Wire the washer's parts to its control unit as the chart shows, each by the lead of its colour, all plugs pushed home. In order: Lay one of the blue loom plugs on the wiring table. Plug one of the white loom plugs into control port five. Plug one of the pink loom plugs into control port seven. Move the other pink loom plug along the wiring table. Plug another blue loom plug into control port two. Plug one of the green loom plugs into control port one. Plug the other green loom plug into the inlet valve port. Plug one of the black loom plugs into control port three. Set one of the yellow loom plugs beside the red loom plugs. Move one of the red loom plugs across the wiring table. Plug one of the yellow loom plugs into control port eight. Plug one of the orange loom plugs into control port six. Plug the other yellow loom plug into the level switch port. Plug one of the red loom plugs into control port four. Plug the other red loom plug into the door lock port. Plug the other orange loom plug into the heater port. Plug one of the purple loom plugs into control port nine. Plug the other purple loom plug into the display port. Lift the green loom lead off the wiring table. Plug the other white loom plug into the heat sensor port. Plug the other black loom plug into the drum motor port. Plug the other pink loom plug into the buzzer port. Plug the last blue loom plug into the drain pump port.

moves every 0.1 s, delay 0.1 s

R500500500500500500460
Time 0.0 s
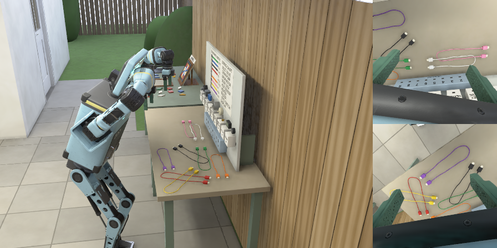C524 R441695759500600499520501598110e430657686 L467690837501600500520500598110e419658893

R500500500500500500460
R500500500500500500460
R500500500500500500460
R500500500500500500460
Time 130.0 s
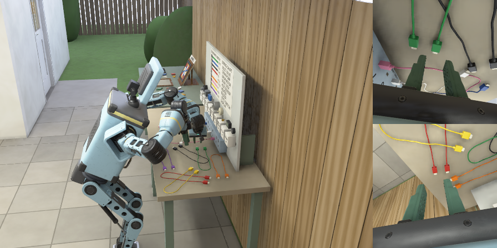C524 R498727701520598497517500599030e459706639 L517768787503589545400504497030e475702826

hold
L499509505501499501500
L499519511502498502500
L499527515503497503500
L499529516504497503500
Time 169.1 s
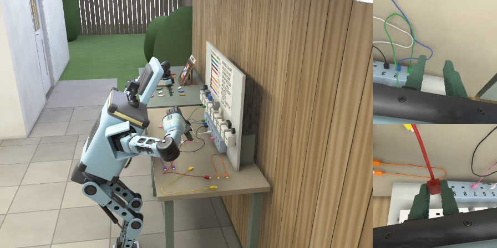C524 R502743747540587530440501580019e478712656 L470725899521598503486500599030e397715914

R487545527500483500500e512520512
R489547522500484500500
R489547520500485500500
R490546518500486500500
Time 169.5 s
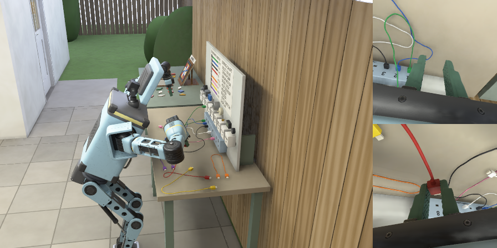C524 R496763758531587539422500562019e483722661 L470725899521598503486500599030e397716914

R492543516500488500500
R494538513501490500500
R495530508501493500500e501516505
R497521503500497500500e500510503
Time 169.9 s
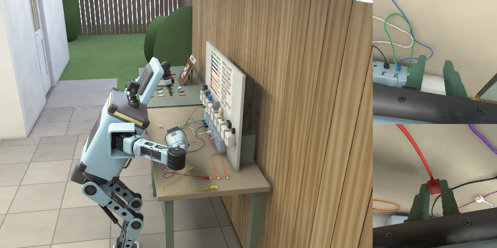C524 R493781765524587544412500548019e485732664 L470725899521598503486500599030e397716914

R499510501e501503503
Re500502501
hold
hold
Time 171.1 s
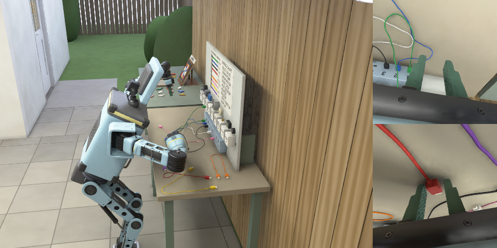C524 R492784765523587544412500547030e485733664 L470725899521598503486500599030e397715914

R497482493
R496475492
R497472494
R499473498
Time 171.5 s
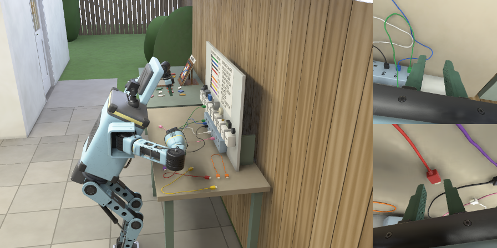C524 R491774762523586544412500547030e483727661 L470725899521598503486500599030e397715914

R500481500
hold
R500498500
hold
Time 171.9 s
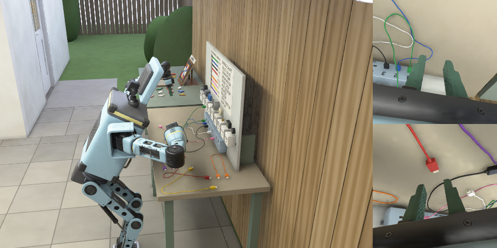C524 R491769762523587544412500547030e483725661 L470725899521598503486500599030e397715914

hold
R501491495500501500500e497492496
R503481488500502500500e492486488
R505474478500503500500
R508472467500504500500
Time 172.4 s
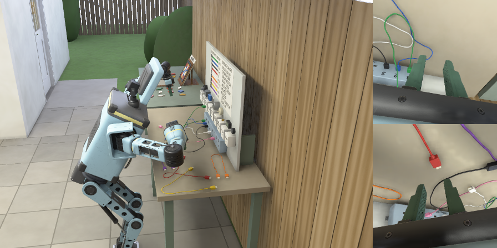C524 R492762757525587544413500549030e480720656 L470725899521598503486500599030e397715914

R510479457500505500500
R511489451500505500500
R512501449500504500500
R511511450500504500500
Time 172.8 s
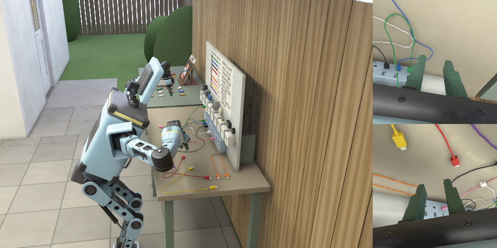C524 R496757737528586542416500555030e463721640 L470725899521598503486500599030e397715914

R509521458500505500500
R507527468499505500500
R505525480499503500500
R503519488
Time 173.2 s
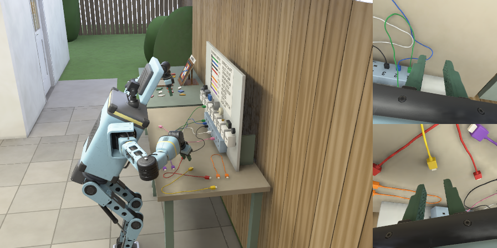C524 R499767722530587540420500560030e450725631 L470725899521598503486500599030e397715914

R501510494500501500500
R500503498
hold
hold
R502506505
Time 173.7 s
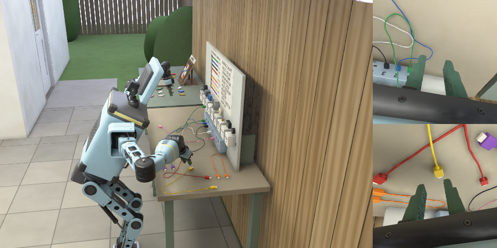C524 R499769721530587540420500560030e448726630 L470725899521598503486500599030e397715914

R504512510
R506518514500499500500e516502508
R507521516
R506522514
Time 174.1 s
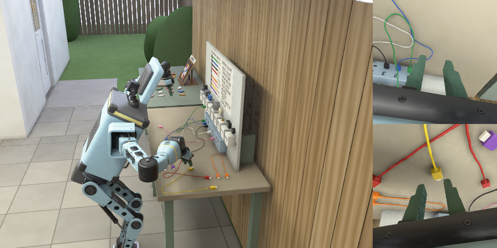C524 R501775725530587540420500560030e455727634 L470725899521598503486500599030e397716914

R504521510
R503517506
R501513503500499500500
R500507501
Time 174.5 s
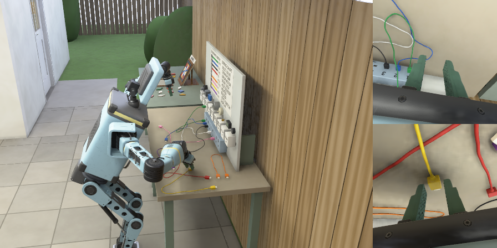C524 R503784729530587540420500559030e458730636 L470725899521598503486500599030e397715914

R500502500500500500500
hold
hold
R500500500500500500470
hold
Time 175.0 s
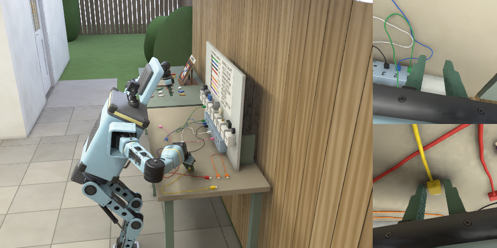C524 R503785729529587540419500559030e458730636 L470725899521598503486500599030e397715914

hold
hold
hold
hold
R499490501500501500500
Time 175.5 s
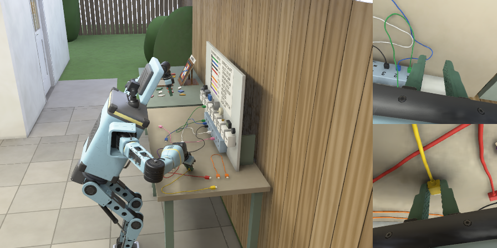C524 R503785729529587540419500559019e458730636 L470725899521598503486500599030e397715914

R499479502500502500500
R502469508500505500500
R506465516500508500500
R512471528500512500500e533486525
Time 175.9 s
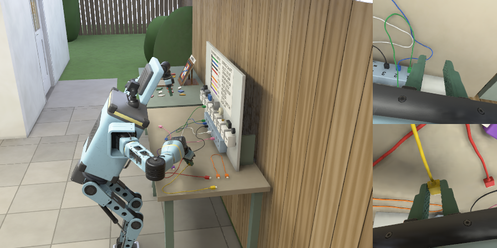C524 R504773733533587538424500565019e462727639 L470725899521598503486500599030e397715914

R517482539500514500500
R519491545500515500500
R519496547501515499500
R519499546501514499500
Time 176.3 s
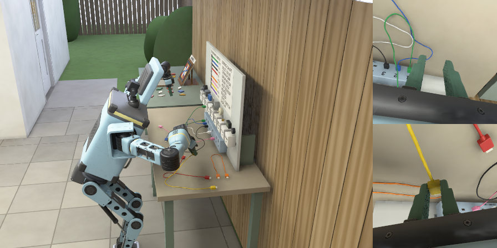C524 R512767751540586530440500580019e481724658 L470725899521598503486500599030e397715914

R519500546500513499500
R519500546500513499500
R519499545500514499500e520494554
R519500546501514499500
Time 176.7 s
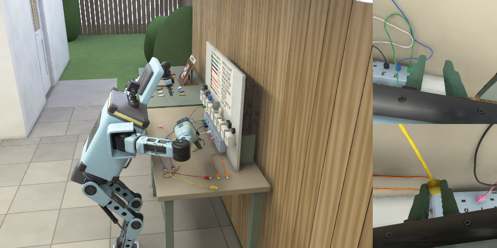C524 R521767771546586521458500591019e493723682 L470725899521598504486500599030e397715914

R519500546501513499500
R518501545500513500500
R519502544500514499500
R519509536501512499500
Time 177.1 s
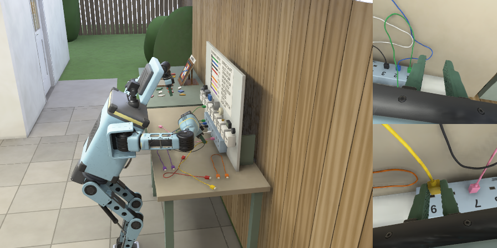C524 R530768791550586511478500597019e497722708 L470725899521598504486500599030e397715914

R518515525501508499500
R517515514500504499500
R514511505
R508506501
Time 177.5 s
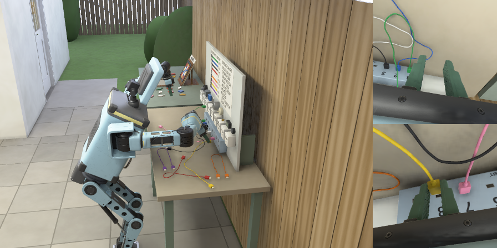C524 R537773798552585507486500599019e496725718 L470725899521598503486500599030e397715914

R503502500
hold
hold
R505500500
R510501501
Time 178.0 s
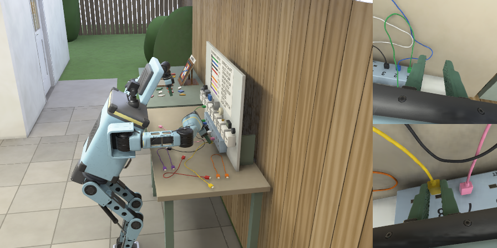C524 R538774798552585508485500599019e496726718 L470725899521598503486500599030e397715914

R511501502
R510500502
R511500501
R513500501
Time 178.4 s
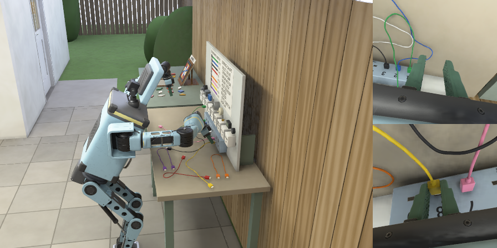C524 R542774799552585508485500599019e496726720 L470725899521598503486500599030e397715914

R514500501
R515500501
R506500500
R501500499
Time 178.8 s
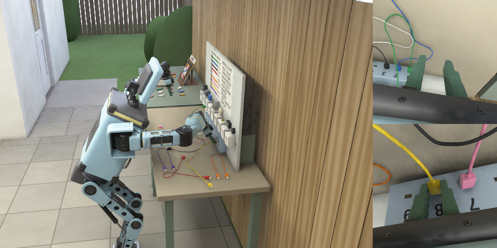C524 R544774799550586507485500599019e495726722 L469725899521598503486500599030e397715914

R500500499
hold
hold
hold
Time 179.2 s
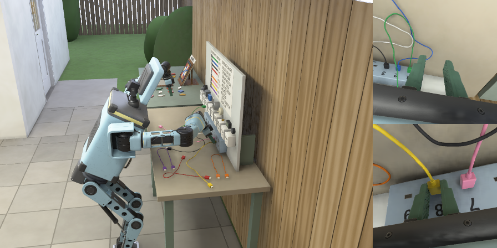C524 R544774799552585508485500599019e495726721 L470725899521598503486500599030e397715914

R501500499500500500511
hold
hold
hold
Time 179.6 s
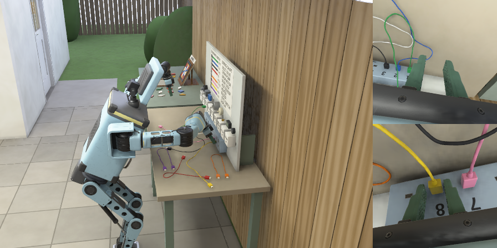C524 R544774799551585508485500599030e495726721 L470725899521598503486500599030e397715914

R498499500
R495493496500502500500
R492486489500505500500
R493485474500512500500
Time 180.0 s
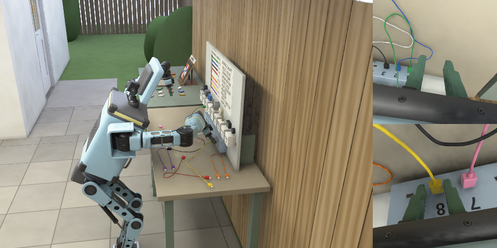C524 R543772798552585507487500599030e496724719 L470725899521598503486500599030e397715914

R496488460500518500500
R498494451500522501500
R500497447500525501500
R502499446500526501500
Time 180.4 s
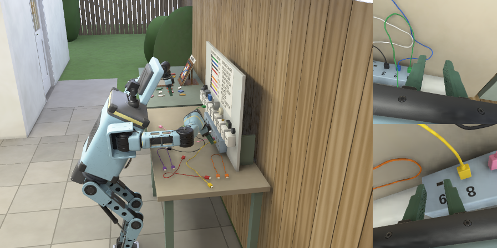C524 R541768780551585493515500599030e497722707 L470725899521598503486500599030e397715914

R502500445500527501500
R501500445500526501500
R501500445500526501500e497497471
R501500446500526501500e496491473
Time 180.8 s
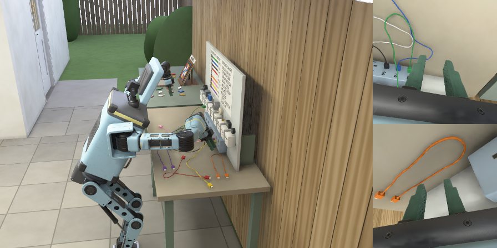C524 R541767756544586474552499586030e496721695 L470725899521598503486500599030e397716914

R501500446500526500500e494482473
R500500447500526500500e493480475
R500500447500525501500e492484475
R500501452500523501500e493487478
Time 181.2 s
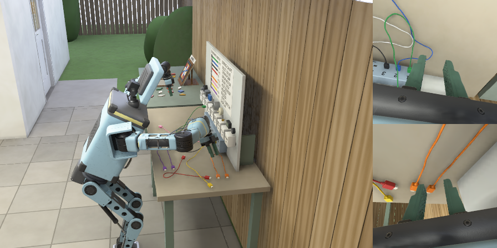C524 R541767733531586460580499559030e493714684 L470725899521598503486500599030e397715914

R500503458500521501500e494492482
R499505470500516501500e496498487
R500505480500511500500
R500504491500506500500
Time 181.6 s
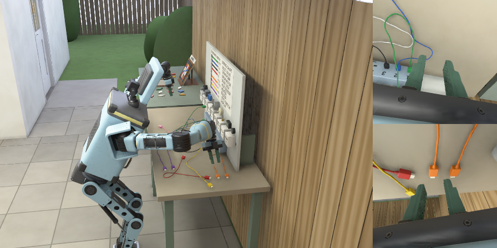C524 R541769717517587453594500535030e490713678 L470725899521598503486500599030e397715914

hold
hold
hold
R502509496500500500507
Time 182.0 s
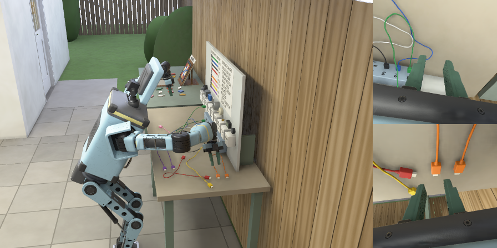C524 R541770715516587453595500532030e490713677 L470725899521598503486500599030e397715914

R504519491500499500500
R506527488
R506528489
R504525492
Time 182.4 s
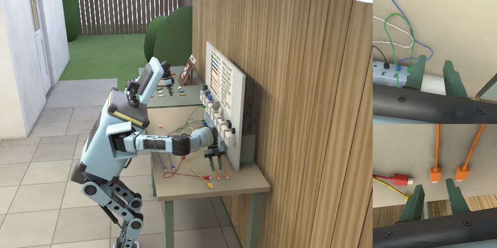C524 R543780711516587453595500532037e490718675 L470725899521598503486500599030e397715914

R502518495
R501510498
hold
hold
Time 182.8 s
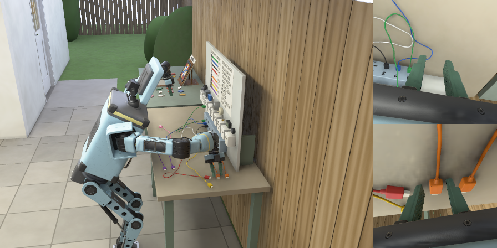C524 R543785710516587453595500532037e490720675 L470725899521598503486500599030e397715914

hold
R500500500500500500463
hold
hold
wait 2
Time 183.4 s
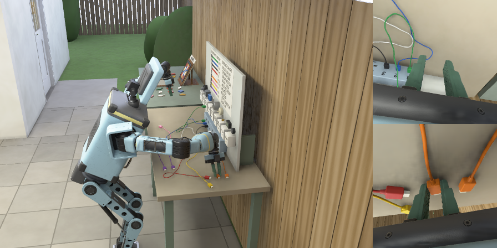C524 R543785710516587453595500532019e490720675 L470725899521598503486500599030e397715914

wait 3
R500500499 B500501500
R500500496 B500503500
R501500493 B500507500
R502500490 B500510500
R502499489 B500512500
